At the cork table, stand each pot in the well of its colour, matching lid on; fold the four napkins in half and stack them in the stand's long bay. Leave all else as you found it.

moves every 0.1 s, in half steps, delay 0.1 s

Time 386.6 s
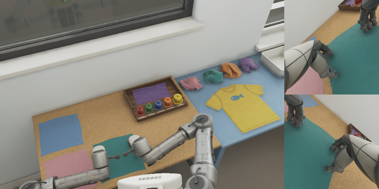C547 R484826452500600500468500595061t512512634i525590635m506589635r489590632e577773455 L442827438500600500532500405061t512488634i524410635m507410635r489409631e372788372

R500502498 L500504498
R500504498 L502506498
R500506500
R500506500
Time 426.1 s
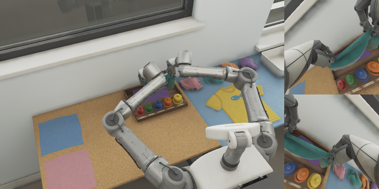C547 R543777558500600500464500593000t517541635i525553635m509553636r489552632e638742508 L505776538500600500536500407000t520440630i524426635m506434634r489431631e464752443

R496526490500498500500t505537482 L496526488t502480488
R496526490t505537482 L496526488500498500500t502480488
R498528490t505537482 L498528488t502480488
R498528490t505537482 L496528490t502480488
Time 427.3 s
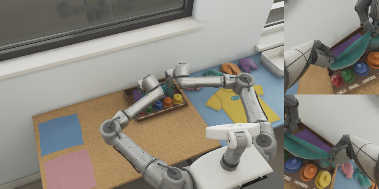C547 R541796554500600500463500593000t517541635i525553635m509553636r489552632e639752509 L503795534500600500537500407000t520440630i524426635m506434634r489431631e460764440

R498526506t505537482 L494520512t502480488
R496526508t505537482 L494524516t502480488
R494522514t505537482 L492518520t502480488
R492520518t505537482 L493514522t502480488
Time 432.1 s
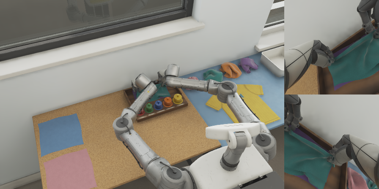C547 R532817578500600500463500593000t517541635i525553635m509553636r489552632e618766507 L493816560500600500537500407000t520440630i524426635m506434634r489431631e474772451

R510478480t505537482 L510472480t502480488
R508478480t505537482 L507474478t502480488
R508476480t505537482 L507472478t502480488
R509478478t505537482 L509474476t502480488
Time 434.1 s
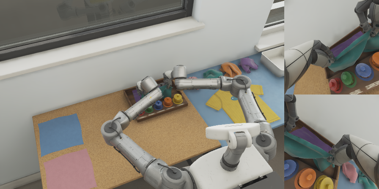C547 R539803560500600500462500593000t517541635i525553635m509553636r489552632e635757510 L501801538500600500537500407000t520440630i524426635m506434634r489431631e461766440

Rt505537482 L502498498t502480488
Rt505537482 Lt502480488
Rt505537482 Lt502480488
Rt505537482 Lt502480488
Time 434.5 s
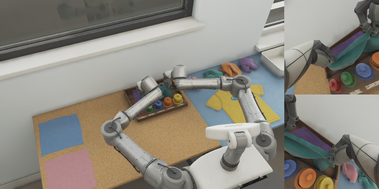C547 R539803560500600500462500593000t517541635i525553635m509553636r489552632e635757510 L501801538500600500537500407000t520440630i524426635m506434634r489431631e461766440

Rt505537482 Lt502480488
Rt505537482 Lt502480488
R500500498t505537482 Lt502480488
R500502500t505537482 L500502498t502480488
R500504502t505537482 L500506500t502480488
R500506502t505537482 L500510502t502480488
R498510502500502500500t505537482 L500512504500500502500t502480488
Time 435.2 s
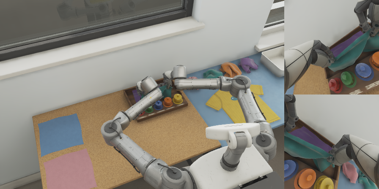C547 R539804560500600500462500593000t517541635i525553635m509553636r489552632e635757510 L501802538500600500537500407000t520440630i524426635m506434634r489431631e461766440

R498514504t505537482 L496514506t502480488
R498516508t505537482 L494516510t502480488
R496514510t505537482 L494516516t502480488
R494512512t505537482 L494514518t502480488
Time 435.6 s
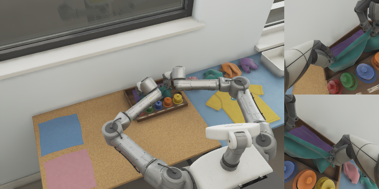C547 R538807562500600500463500593000t517541635i525553635m509553636r489552632e634759510 L500805540499600500537500407000t520440630i524426635m506434634r489431631e462768441

R494512514t505537482 L492514516t502480488
R494510514t505537482 L492514516t502480488
R494510514t505537482 L494512518502500500500t502480488
R494510514t505537482 L492512518t502480488
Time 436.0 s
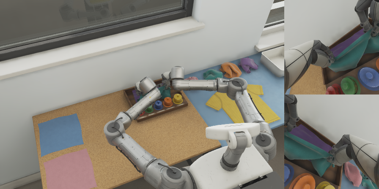C547 R537810565500600500463500593000t517541635i525553635m509553636r489552632e631761509 L499809545500600499537500407000t520440630i524426635m506434634r489431631e464770443

R494512514502500500500t505537482 L492512518t502480488
R494512516t505537482 L492512518t502480488
R494512514t505537482 L492514518t502480488
R496512512t505537482 L494514516t502480488
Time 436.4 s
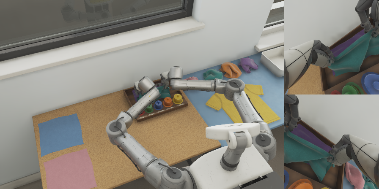C547 R535813569500600500463500593000t517541635i525553635m509553636r489552632e628763509 L497812549500600500537500407000t520440630i524426635m506434634r489431631e467771445

R496512514t505537482 L492514516t502480488
R494512512t505537482 L494514516t502480488
R494514512t505537482 L494514516t502480488
R496514512t505537482 L492514516t502480488
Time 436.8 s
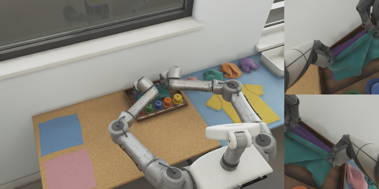C547 R534816572500600500463500593000t517541635i525553635m509553636r489552632e625765509 L495816553500600500537500407000t520440630i524426635m506434634r489431631e469773447

R496512510t505537482 L492514516t502480488
R496512508t505537482e480504496 L496512512t502480488
R498510508t505537482 L496508508t502480488
R498504506t505537482 L496506506t502480488
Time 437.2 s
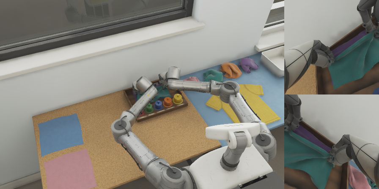C547 R533820575500600500463500593000t517541635i525553635m509553636r489552632e622766508 L494819557500600500537500407000t520440630i524426635m506434634r489431631e472774449

R500504502t505537482 L498504504t502480488
R500502500t505537482 L500502502t502480488
Rt505537482 Lt502480488
Rt505537482 Lt502480488
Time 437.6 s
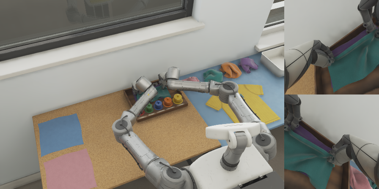C547 R533821577500600500463500593000t517541635i525553635m509553636r489552632e621767508 L493821558500600500537500407000t520440630i524426635m506434634r489431631e473775449

Rt505537482 Lt502480488
Rt505537482 Lt502480488
Rt505537482 Lt502480488
Rt504533484i495484492m497491494r500502500 Lt501484491i499515496m501505498
Rt501515493i498498498m498502497r500509500 Lt498503499i500509498m501500500r500497500
Rt498494499i500515501m499514500r500523502 Lt495525504i500502500m501493501r500494500
Rt497485500i499520501m499514499r500517500 Lt494532505i501499501m500491502r500494500
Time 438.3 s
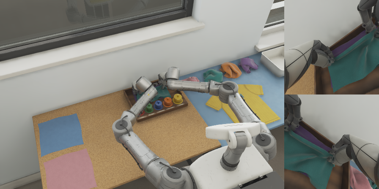C547 R533821576500600500463500593000t517542634i527554635m508555636r489555632e621767508 L493821558500600500537500407000t520441630i524426635m506434634r489431631e473775449

Rt497480501i499521500m499517500r500508499 Lt495529503m500492501
Rt498489501i499510499r500505499 Lt498513501
Lm500499500
Rt500501500i500499500
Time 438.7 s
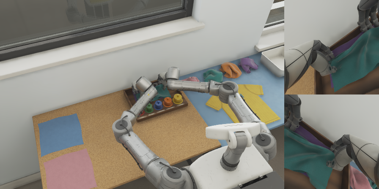C547 R533821577500600500463500593032t515526634i525576635m506573635r488572632e621767508 L493821559500600500537500407032t515474634i525426636m506425635r489425631e473775449

L500498500t500499500
R500498500 L500498502
R500498502 L500498504
R500498502 L498496506
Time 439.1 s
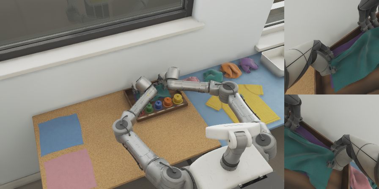C547 R532821577500600500463500593032t515527634i525575635m506575635r488575632e620767508 L493821559500600500537500407032t515473634i525426636m506425635r489425631e474775450

R500496502 L496496506
R500496502 L496496506
R498494502 L498496504
L498494504
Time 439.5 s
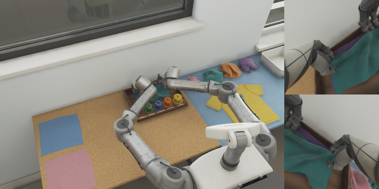C547 R532821578500600500463500593032t515527634i525575635m506575635r488575632e619767508 L492820561500600500537500407032t515473634i525426636m506425635r489425631e475774451

R500492502 L498492504
R500488504 L500488504
R498482504 L500484504
R498478504 L498480504
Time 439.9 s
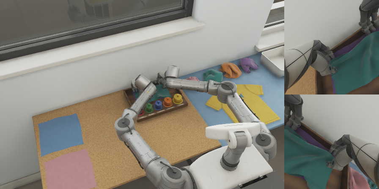C547 R532820579500600500463500593032t515527634i525575635m506575635r488575632e618766507 L492819562500600500537500407032t515473634i525426636m506425635r489425631e477773452

R498474504 L498474502
R498470504 L498468502
R500464500 L498464500e508476510
R502458496 L502460496
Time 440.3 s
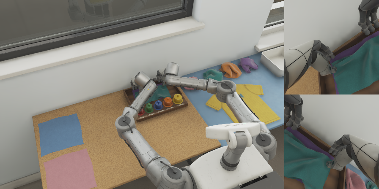C547 R531815580500600500463500593032t515527634i525575635m506575635r488575632e616763507 L491814563500600500537500407032t515473634i525426636m506425635r489425631e477771453

R506456490 L504456492
R508458484 L506456488
R510460482 L506460484
R508464480 L508464482
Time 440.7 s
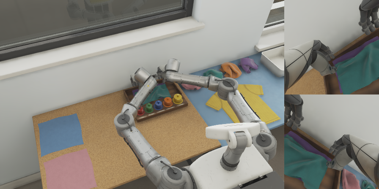C547 R532806579500600501463499593032t515527634i525575635m506575635r488575632e618759508 L492806562500600500537500407032t515473634i525426636m506425635r489425631e476765452

R508470480 L508472482
R508478482e506484500 L508478484
R506486488 L504488488e500494502
L504494494
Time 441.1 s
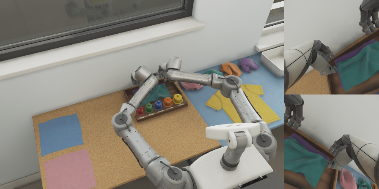C547 R533800575500600501463499593032t515527634i525575635m506575635r488575632e622755508 L493800559499600501537501407032t515473634i525426636m506425635r489425631e474763451

L502494496
R502502496
hold
R502500498t500498500i500502500m500502500r500502499 L500500498t500502500i500498500m500498500r500498500
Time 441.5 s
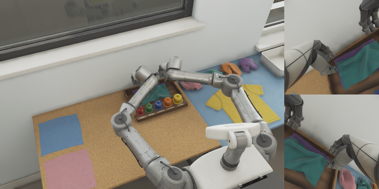C547 R533799575500600500463500593032t515527634i525575635m506575635r488575632e623754508 L493799559500600500537500407032t515473634i525426636m506425635r489425631e473762450

R500502498 L500502500
R500508500 L502508500
R500514502502500500500 L502514502502500500500
R500518504504500502500 L500520504504500502500
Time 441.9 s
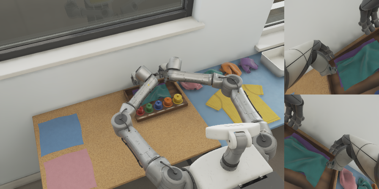C547 R533801575500600501463500593035t514525634i525577635m506577635r488577631e622754508 L493801559500600500537500407035t514475634i525424636m507423635r489423632e473763451

R500522504 L500524504504500502500
R502528506504500502500 L500526504504500502500
R500532506504500502500 L500530506504500502500
R500530506504498502500 L498532506504500502500
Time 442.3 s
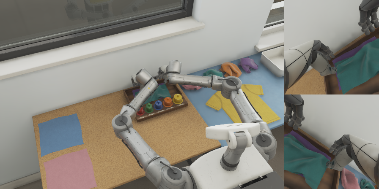C547 R533807577499600503463497593035t514525634i525577635m506577635r488577631e623758509 L493806561498600503537504407035t514475634i525424636m507423635r489423632e474767451

R500530506504500502500 L498532504506500502500
R500532504504500502500 L500530504
R500532500 L502532502
R502532498 L502532500
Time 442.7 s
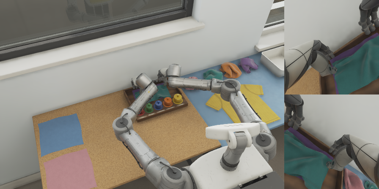C547 R533814578498600506463494593035t514525634i525577635m506577635r488577631e623763508 L492814562497600506537506407035t514475634i525424636m507423635r489423632e474771450

R502532498 L500530498
R500526498 L500528498e508512504
R502522498 L500522496
R502516498 L500514496
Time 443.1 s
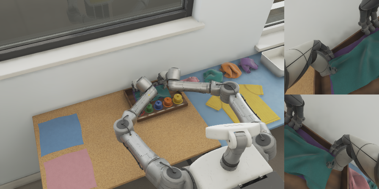C547 R533821578498600506463494593035t514525634i525577635m506577635r488577631e622768508 L492821562497600506537506407035t514475634i525424636m507423635r489423632e475775450

R502510498 L502510498
L502504498
R502500498
hold
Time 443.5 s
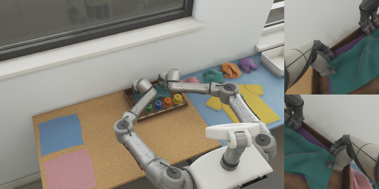C547 R533823579498600506463494593035t514525634i525577635m506577635r488577631e622769508 L493823562497600506537506407035t514475634i525424636m507423635r489423632e475776450

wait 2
R502498494t501503500i500496500m500497500r500497500 L502500496t501496500i500505500m500503500r500504500
R502500492t501505500i500495500m500496500r500496500 L504500494t501494500i500506500m500505500r500505500
R504500492i500495500r500496500 L504498492i500506500m500505500r500505500
R504498494t501504500i500495500m500496500r500496500 L502498492t501495500i500506500m500505500r500506500
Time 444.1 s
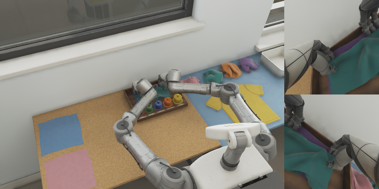C547 R533823578498600506463494593028t515529634i525573636m506574635r488574631e623769508 L493823562497600506537506407027t515471634i525428636m506427635r489427632e475777450

R504498494t501503500i500495500m500496500r500496500 L502498492t501496500i500506500m500505500r500505500
R504498492t500503500i500495500m500496500r500496500 L502498492t501496500i500506500m500505500r500506500
R504498492t500503501i500494500m500496501r500496500 L504498492t501496500i500507500m500505500r500506500
R504498492t501503501i500494500m500496501r500496500 L504498492t501496500i500507499m500505500r500506500
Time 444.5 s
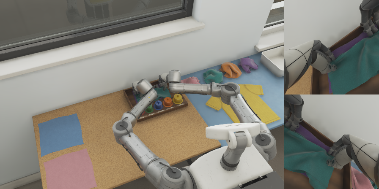C547 R534823577498600506463494593019t516532634i525567636m506569635r488569631e624769508 L493823561497600506537507407015t516466634i525436636m506433635r489434632e474777449

R502498492t501504500i500494500m500495500r500496500 L504498492t501496500i500507499m500505500r500506500
R502498492t501506500i500494500m500494500r500496500 L502498492t501496500i499506500m500505500r500506500
R504498492t501506500i500494500m500494500r500496500 L504498494t501496500i499505500m500505500r500506500
R504498492t501505500i500493500m500495500r500496500 L504498494t501496500i500506499m500505500r500506500
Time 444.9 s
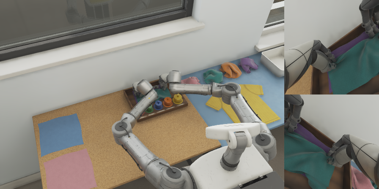C547 R534823575498600506463494593007t516538635i525560636m506563636r488564631e625769508 L494823559497600506537507407003t517461634i525443636m506439635r489442632e473777448

Rt501506500i500493499m500494500r500496500 Lt501495500i500505499m500506500r500506500
Rt501506500i500494499m500494500r500496500 Lt501495500m500506500
Rt501506500m500494500r500496500 Lt501495500m500506500
Rt501508499m500494499r500496500 Lt501493500
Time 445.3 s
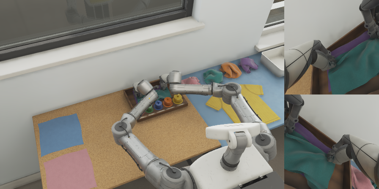C547 R534823575498600506463494593000t517542636i526554636m506556636r489559631e626770508 L494823559497600506537507407000t517458635i525448635m507446636r489448632e472777448

Rt502516494i497492497m500496497r500494500 Lt501492499
Rt504529487i495484493m499492495r500494500 Lt501489496i499505498m500504498
Rt505536481i494479490m499490494 Lt503476490i497511495m499508496
Rt504533482 Lt505465482i494518491m499510494
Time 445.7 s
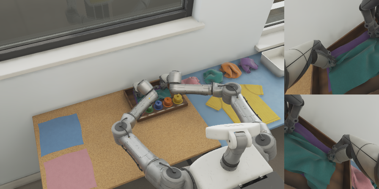C547 R534823575498600506463494593000t518550634i525555636m506551634r488552631e626769508 L494823559497600506537506407000t517456635i526448635m507449636r489448632e472777448

Rt504532483 Lt505463481i493519491m499510494
Rt504531483i493476489m500498499 Lt505464481
Rt504531483 Lt504466482m499507496
Rt504531483 Lt504467483
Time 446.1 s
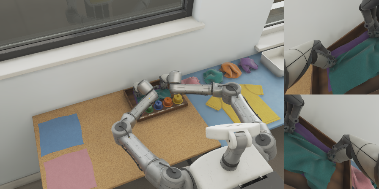C547 R534823575498600506463494593000t519551633i527556636m506545631r489551631e626770508 L494823559497600506537506407000t518451634i527447635m505456632r489448632e472777448

Rt504531483 Lt504467482
Rt504531483 Lt504468483m501502499
Rt504531483 Lt504468483
Rt504531483 Lt504468482
Rt504531483 Lt504468482
R502494498t504531483 L502494496t504469482
R502492498t504531483 L502492496t504469483
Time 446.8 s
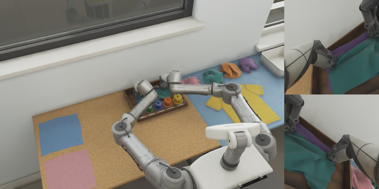C547 R534823575498600506463494593000t519551633i527555636m506545631r489551631e626770508 L494823559497600506537506407000t519450634i527446636m505458631r489449631e472777448

R502488498t504531483 L500488496t504469483
R502486496t504531483 L500486496t504469483
R502484496t504531483 L502484496t504469483m500501499
R502482496498500500500t504531483 L502482496498500498500t504469483
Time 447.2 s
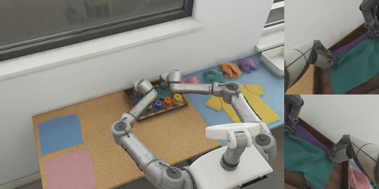C547 R534821575498600506463494593000t519551633i527555636m506545631r489551631e626769509 L494821559497600506537507407000t519449633i527446636m505458631r489449631e472776448

R502482496t504531483 L502482496t504469483
R502482496t504531483 L502482496t504469483
R502480496t499495501i498498499m501510504r500504500 L502480496t504469483
R500480496i498499499 L500480498t504469483
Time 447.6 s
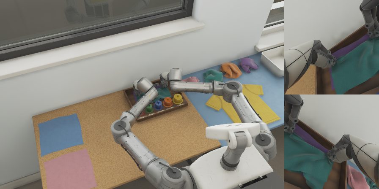C547 R535817574498600505463495593000t519551633i527556636m506545631r489551631e627767509 L494817558498600505537505407000t519449633i527446636m505458631r489449631e472775448

R500482496498500500500 L502482496498500500500t499505501i498499500m501487505r500495500
R502482496t501509497i497491497m500503502 L502482496t499506501
R502484498t501512495i497488495m500502501 L502482496i499500500
R502486496t501503498i498493497m500504502e490486502 L502486496t500500499i499502499m501496502
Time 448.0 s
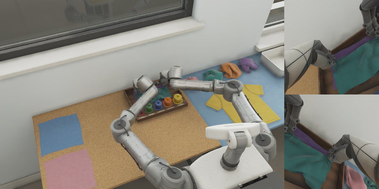C547 R535814574498600504463496593000t519551633i526558637m506549632r489555631e627765509 L494814558498600504537505407000t518453634i526443636m506449634r489445631e472772448

R502488496t499497500i499496498m500506503e494488500 L502490496
R502490498500500498500e490498498 L500492498t501497499i499503499
R502494498t500499500m500505503e488504498 L500492498500500498500
Rt500499500i499496499e492502498
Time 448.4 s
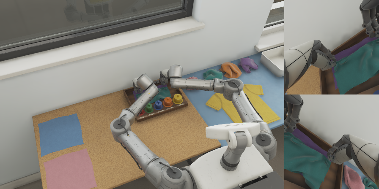C547 R535812574499600504463496593000t519550633i527558636m506549632r489555631e627762509 L494812558498600504537504407000t518454634i526444636m506447635r489444632e471771448

hold
hold
R502496498
Rt500499500
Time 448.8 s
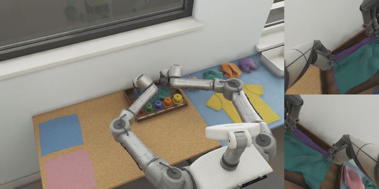C547 R535812574499600504463496593000t518549632i527558636m506550633r489555631e626762509 L494812558499600504537504407000t518454634i526444636m506447635r489444632e471771448

Ri499497499
Rt500498500
Rm500505503
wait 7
Rm500501500 Li500502499
hold
hold
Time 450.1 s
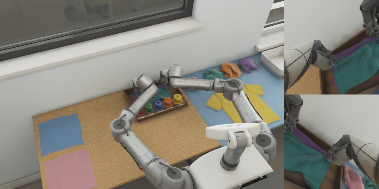C547 R535812574499600504463496593000t518547632i527557636m506554635r489555631e626762509 L494812558499600504537504407000t518454634i526444636m506447635r489444632e471771448

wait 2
R502500498t500499500i500499500m500501500r500501500 Lt500499499i499501500m500499500r500499500
Rt498491501i500506501m500508501r500508501 L500500496t499507500i500494501m500492501r500493500
R502502496t497482501i500515501m501516501r500512500 L500504496498500500500t497516500i500486500m500487500r500489500
R502506496498500500500t497480501i501516500m501514500r500516500 L498506494t497519500i500482501m500485500r500485500
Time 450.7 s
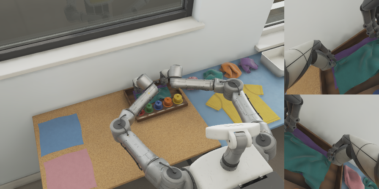C547 R535812574499600504463496593000t518545633i527558636m506556635r488558631e627762509 L494812557499600504537504407000t518455633i526442636m506445635r489442631e471771448

R504510496t498487500i499513499m501512500r500512500 L498506494t498513500i499487499m500487500r500488500
R504510496i499505499 L496508492498500500500i499495499
R504510494t500499500 L498510492
R502510496498502500500i499500500 L498512492t500500501e502502504
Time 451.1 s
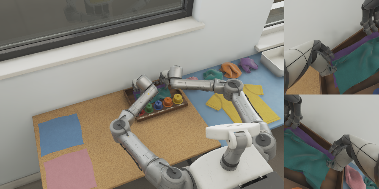C547 R535814573499600503463497593031t515526633i526575636m507573635r488574631e627764509 L494814557499600502537503407030t515473634i525426636m506427635r489427631e471772448

R502512496 L498512494498500500500
R502512496t500501501i500499500 L498512494
R502514496i500499500 L500512496
R502514498 L500512496
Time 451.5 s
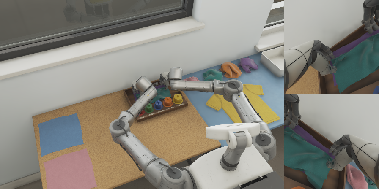C547 R535817573499600502464498593031t515526634i525575636m507574636r488574632e627765509 L493817556499600501537501407030t515473635i525426636m506427635r489426631e470773447

R502512498t500501500 L500512496
R502512498 L500514498
R500512496 L500514498
R500510496 L500512498
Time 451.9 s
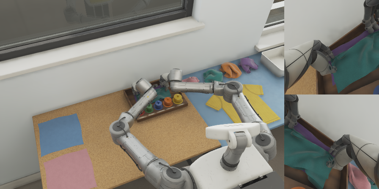C547 R536820573499600502464498593030t515527634i525574636m507574636r488574632e627767509 L493820555499600501537501407030t515473635i525426636m506426635r489426631e470775447

R500508498 L502510498
R502508498 L502506498
R502506498 L502504498
R502502498 L500502498
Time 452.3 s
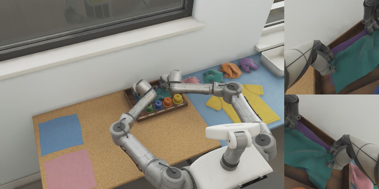C547 R536823573499600502464498593030t515527634i525574636m507574636r488574632e627769509 L493823555499600501537501407030t515473635i525426636m506426635r489426631e470776447

hold
hold
L502498498i499500500
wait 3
Rt501504500i500494500m500496500r500496500 Lt501495500i500504500m500504500r500504500
Rt501505500i500493500m500495500r500495500 Lt501494500i500506500m500505500r500505500
